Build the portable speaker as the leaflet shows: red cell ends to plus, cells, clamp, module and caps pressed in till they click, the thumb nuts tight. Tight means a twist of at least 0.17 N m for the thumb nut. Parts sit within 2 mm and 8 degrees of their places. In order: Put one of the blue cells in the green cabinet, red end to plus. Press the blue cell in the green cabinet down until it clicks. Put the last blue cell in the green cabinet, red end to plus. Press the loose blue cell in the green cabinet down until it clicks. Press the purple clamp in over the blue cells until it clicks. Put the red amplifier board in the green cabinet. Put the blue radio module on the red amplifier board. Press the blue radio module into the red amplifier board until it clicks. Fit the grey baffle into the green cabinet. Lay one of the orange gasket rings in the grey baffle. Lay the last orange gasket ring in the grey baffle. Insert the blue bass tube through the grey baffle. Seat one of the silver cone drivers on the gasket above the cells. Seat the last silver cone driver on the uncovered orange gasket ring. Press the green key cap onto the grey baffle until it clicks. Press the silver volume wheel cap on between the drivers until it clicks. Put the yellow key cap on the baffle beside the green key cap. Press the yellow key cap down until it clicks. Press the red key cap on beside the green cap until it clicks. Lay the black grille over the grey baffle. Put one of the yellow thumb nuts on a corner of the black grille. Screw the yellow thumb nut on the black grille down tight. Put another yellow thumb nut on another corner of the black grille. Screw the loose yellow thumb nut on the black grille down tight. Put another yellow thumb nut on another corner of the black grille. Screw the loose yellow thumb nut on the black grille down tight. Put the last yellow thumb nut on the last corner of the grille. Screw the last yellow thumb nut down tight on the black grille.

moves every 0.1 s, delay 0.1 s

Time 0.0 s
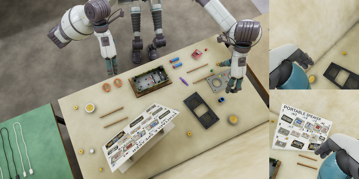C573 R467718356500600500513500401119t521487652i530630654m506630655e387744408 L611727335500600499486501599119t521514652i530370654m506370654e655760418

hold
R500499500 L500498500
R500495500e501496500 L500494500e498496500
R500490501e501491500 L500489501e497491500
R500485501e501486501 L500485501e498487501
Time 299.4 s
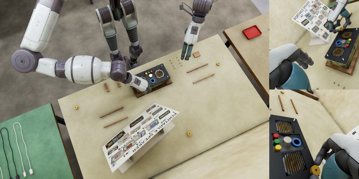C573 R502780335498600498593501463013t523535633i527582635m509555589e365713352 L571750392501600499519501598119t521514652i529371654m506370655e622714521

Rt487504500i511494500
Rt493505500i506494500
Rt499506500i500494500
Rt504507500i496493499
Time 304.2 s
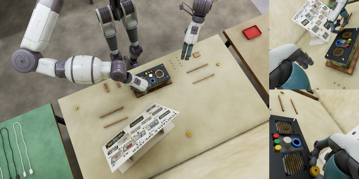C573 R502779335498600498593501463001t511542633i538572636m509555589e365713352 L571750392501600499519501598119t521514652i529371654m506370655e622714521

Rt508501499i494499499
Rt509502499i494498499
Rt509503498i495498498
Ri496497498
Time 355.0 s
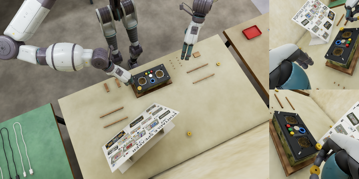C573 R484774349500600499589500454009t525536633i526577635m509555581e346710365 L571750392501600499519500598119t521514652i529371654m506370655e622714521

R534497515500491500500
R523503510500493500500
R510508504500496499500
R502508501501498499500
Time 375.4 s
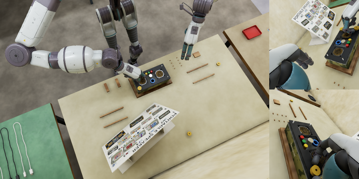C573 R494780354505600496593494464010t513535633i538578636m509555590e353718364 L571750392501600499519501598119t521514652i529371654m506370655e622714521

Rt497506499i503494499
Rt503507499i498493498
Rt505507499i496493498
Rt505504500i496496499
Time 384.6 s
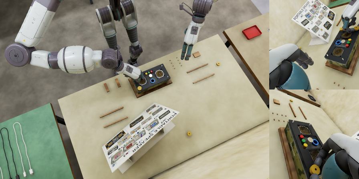C573 R494780353505600497593494464008t524537633i526577635m509555590e352718364 L570750392501600499519500598119t521514652i529371654m506370655e622714521

Rt499497500i502504500
Rt494499500i506502500
Rt489501500i511497500
Rt487504500i513495500
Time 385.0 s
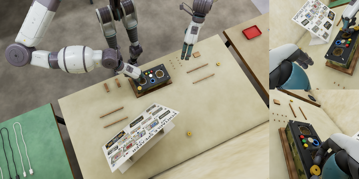C573 R494780354505600497593494464013t520534633i531581636m509555590e353718364 L571750392501600499519501598119t521514652i529371654m506370655e622714521

Rt490505500i508494500
Rt496506499i502494499
Rt502507499i497493498
Rt505507499i496493498
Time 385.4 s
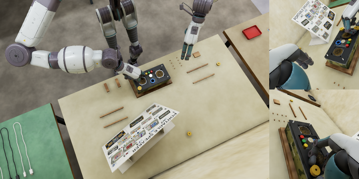C573 R494780354505600497593494464002t510541632i540573635m509555590e353718364 L571750392501600499519501598119t521514652i529371654m506370655e622714521

Rt505504500
Rt505502500i497497499
Rt506501499i496498498
Rt507501499i495498498
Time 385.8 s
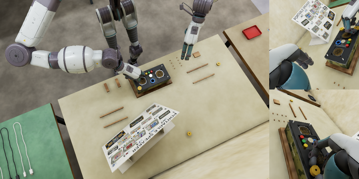C573 R494780353505600496593494464001t512542633i538572636m509555590e353718364 L571750392501600499519501598119t521514652i529371654m506370655e622714521

Rt508501499i494498498
Rt508501498i494498498
Rt508502498i494498498
Rt508503498i495497498
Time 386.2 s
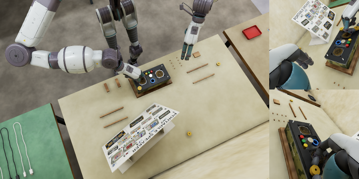C573 R494780353505600497593494464007t520538633i531576636m509555590e353718364 L571750392501600499519500598119t521514652i529371654m506370655e622714521

Ri496496498
Rt503498500i497501500
Rt502497500i499504500
Rt501497500i501504500
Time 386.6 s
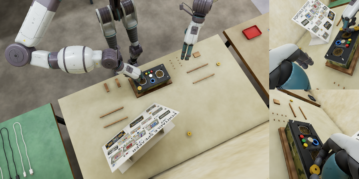C573 R494780353505600497593494464009t524536633i526578636m509555590e352718364 L570750392501600499519500598119t521514652i529371654m506370655e622714521

Rt497499500i505503500
Rt490501500i509499500
Rt486503500i512496500
Rt487504500i510494500
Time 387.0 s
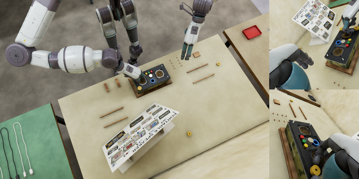C573 R494780354505600497593494464012t518535633i534580636m509555590e353718364 L571750392501600499519501598119t521514652i529371654m506370655e622714521

Rt494505499i505494499
Rt501506499i500494498
Rt505507499i496493498
Rt505505500
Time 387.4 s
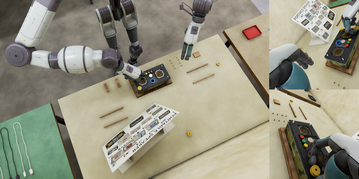C573 R494780354505600496593494464001t511542632i540572635m509555590e353718364 L571750392501600499519501598119t521514652i529371654m506370655e622714521

Rt504503500i496496499
Rt505502499i496497498
Rt506501499i495498499
Rt508501499i495498498
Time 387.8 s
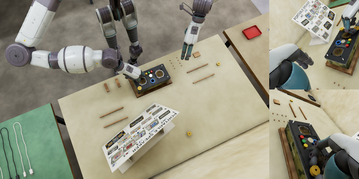C573 R494780353505600496593494464003t513541633i537573636m509555590e353718364 L571750392501600499519500598119t521514652i529371654m506370655e622714521

Rt508501499i494498498
Rt509502498i495498498
Rt509503498i495497498
Ri496496498
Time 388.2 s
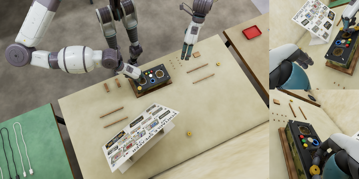C573 R494780353505600497593494464007t520538633i530576636m509555590e353718364 L571750392501600499519500598119t521514652i529371654m506370655e622714521

Rt504499500i497500500
Rt502498500i499503500
Rt502497500i500504500
Rt499498499i502503499
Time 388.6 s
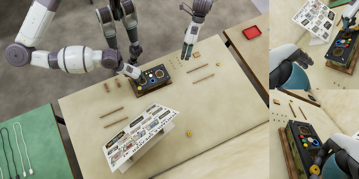C573 R494780353505600497593494464011t524535633i527579636m509555590e352718364 L570750392501600499519500598119t521514652i529371654m506370655e622714521

Rt493499500i507501500
Rt487502500i511497500
Rt486504500i512494500
Rt491505500i507494500
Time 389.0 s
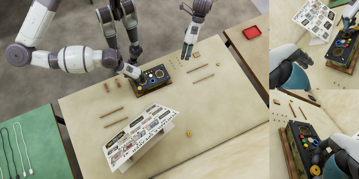C573 R494780354505600497593494464010t512536633i538578636m509555590e353718364 L571750392501600499519501598119t521514652i529371654m506370655e622714521

Rt499506499i502494499
Rt503507499i497494498
Rt505507499i496494498
Rt504503500
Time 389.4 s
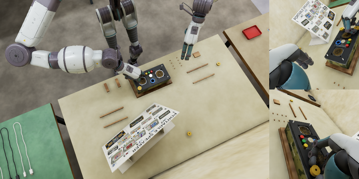C573 R494780354505600496593494464001t511542632i539572635m509555590e353718364 L571750392501600499519501598119t521514652i529371654m506370655e622714521

Rt505502500i497497499
Rt506501499i496498499
Rt507501499i495498499
Rt508501498i494498498
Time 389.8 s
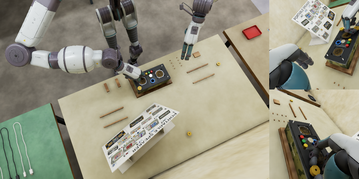C573 R494780353505600496593494464003t514540633i536573636m509555590e353718364 L571750392501600499519501598119t521514652i529371654m506370655e622714521

Rt508501499i493498498
Rt508502499i494498498
Rt508503499i495497498
hold
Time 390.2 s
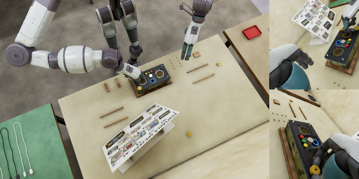C573 R494780353505600497593494464008t521537633i528576636m509555590e353718364 L570750392501600499519500598119t521514652i529371654m506370655e622714521

Rt503499499i498501499
Rt502497499i500505499
Rt500497500i501504500
Rt496499500i505502500
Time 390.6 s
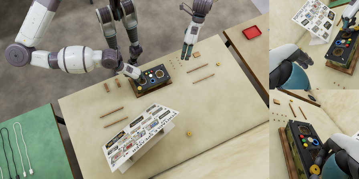C573 R494780353505600497593494464012t524535632i526579635m509555590e352718364 L570750392501600499519500598119t521514652i529371654m506370655e622714521

Rt489501500i510498500
Rt487503500i513495500
Rt489505500i509494500
Rt496505500i504494500
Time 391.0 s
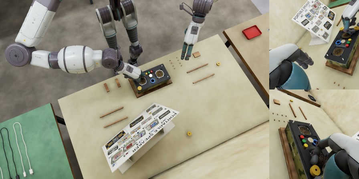C573 R494780354505600497593494464008t510537633i540576635m509555590e353718364 L571750392501600499519501598119t521514652i529371654m506370655e622714521

Rt501506499i498494499
Rt504507499i496493498
Rt505505500
Rt505503500i497497499
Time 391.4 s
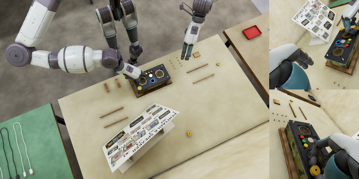C573 R494780354505600496593494464000t511542633i539571635m509555590e353718364 L571750392501600499519501598119t521514652i529371654m506370655e622714521

Rt505502499i496498498
Rt506501498i495498498
Rt507501499i494498498
Rt508501499i494498498
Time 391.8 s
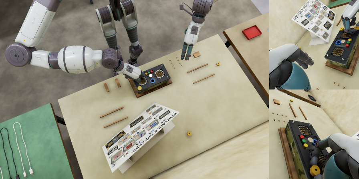C573 R494780353505600496593494464004t515540633i535574636m509555590e353718364 L571750392501600499519500598119t521514652i529371654m506370655e622714521

Rt508502499i494498498
Rt508503498i495497498
Rt507503498i496496498
Rt504499500i498500500
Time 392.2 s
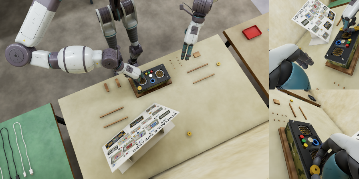C573 R494780353505600497593494464008t523537633i527577636m509555590e352718364 L570750392501600499519500598119t521514652i529371654m506370655e622714521

Rt502498500i499503500
Rt501497500i500505500
Rt498498499i503503499
Rt492500500i509500500
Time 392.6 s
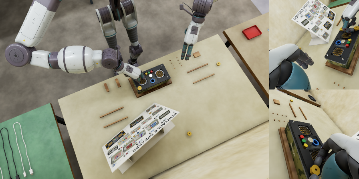C573 R494780354505600497593494464013t524534633i527581635m509555590e353718364 L571750392501600499519501598119t521514652i529371654m506370655e622714521

Rt487502500i513496500
Rt486504500i511494500
Rt492505500i505494500
Rt499506500i500494499
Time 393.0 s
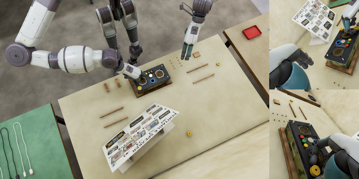C573 R494780354505600497593494464006t509538633i541575636m509555590e353718364 L571750392501600499519501598119t521514652i529371654m506370655e622714521

Rt504507499i496493498
Rt505506499i496494498
Rt505503499
Rt505502499i497497498
Rt506501499i496498498
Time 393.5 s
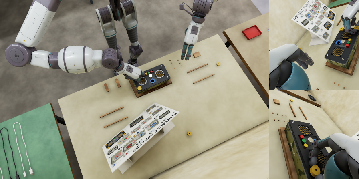C573 R494780353505600496593494464001t511542633i539572635m509555590e353718364 L571750392501600499519501598119t521514652i529371654m506370655e622714521

Rt507501499i494498498
Rt508501498i494498498
Rt509502498i494498498
Rt509502498i495497498
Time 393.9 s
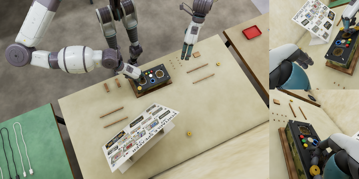C573 R494780353505600497593494464005t516539633i534575636m509555590e353718364 L571750392501600499519500598119t521514652i529371654m506370655e622714521

R500500501i495497498
Rt506503498
Rt503498500i499502500
Rt502497500i500505500
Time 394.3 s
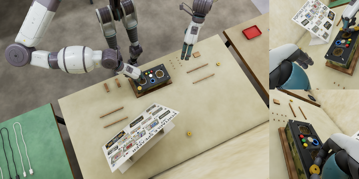C573 R494780353505600497593494464008t523537633i526577635m509555590e352718364 L570750392501600499519500598119t521514652i529371654m506370655e622714521

Rt499497500i502504500
Rt494499500i506501500
Rt488501500i511497500
Rt486504500i512494500
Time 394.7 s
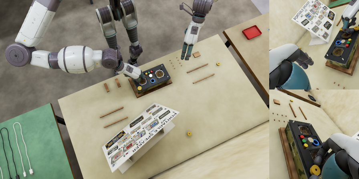C573 R494780354505600497593494464013t522534633i529581635m509555590e353718364 L571750392501600499519501598119t521514652i529371654m506370655e622714521

Rt490505500i508494500
Rt497505500i502494499
Rt503506499i498494498
Rt505507499i496494498
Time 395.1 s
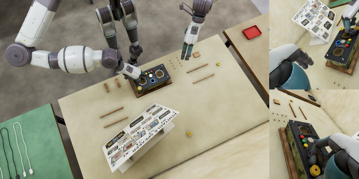C573 R494780354505600496593494464005t509539633i541574635m509555590e353718364 L571750392501600499519501598119t521514652i529371654m506370655e622714521

Rt505504499
Ri496497499
Rt505502499i496498499
Rt506501499i495498498
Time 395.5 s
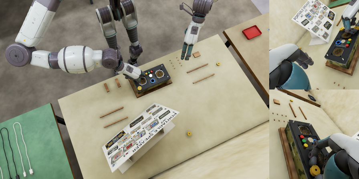C573 R494780354505600496593494464001t512542633i538572635m509555590e353718364 L571750392501600499519501598119t521514652i529371654m506370655e622714521

Rt508501499i495498498
Rt508501499i494498498
Rt508502498i494498498
Rt508503498i495497498
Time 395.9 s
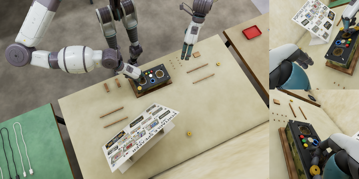C573 R494780353505600497593494464006t518538633i531575636m509555590e353718364 L571750392501600499519500598119t521514652i529371654m506370655e622714521

Rt507503498i497496498
Rt503498500i498501500
Rt502497500i500504500
Rt501497500
